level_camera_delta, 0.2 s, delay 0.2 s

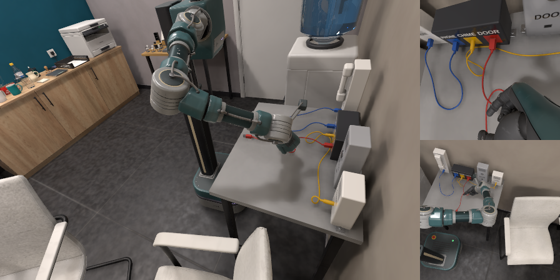R 186 541 620, -13 45 88, 66 70 -26, 14, tips 15 27 124, 15 67 125, 6 44 74, -10 40 66, -21 39 59. Base. Camera 624, -11 64 76, 99 17 0

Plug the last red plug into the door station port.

R466504528492449477500t500500500i500500500m500500500r500500500l500500500 B500500500
